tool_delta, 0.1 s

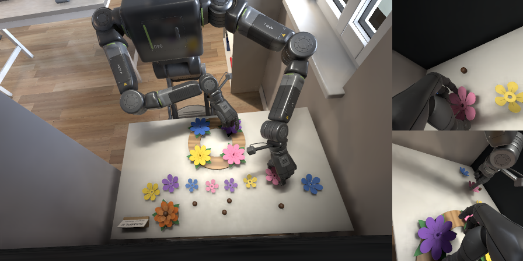R 56 783 473, -1 100 0, 67 0 -75, 61, tips 15 -5 124, 15 99 125, 7 43 74, -9 40 66, -21 39 59. L 228 821 229, 0 100 0, -41 0 91, 39, tips 15 -9 125, 16 -82 126, 6 -44 69, -10 -41 61, -22 -40 55. Base. Camera 868, -10 87 49, 99 12 0

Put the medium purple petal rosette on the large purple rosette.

R444502491500500500499t500500500i500500500m500500499r500500500l500500500 L508511474500499496485t500496500i500504500m500500500r500500500l501500500 B500500500
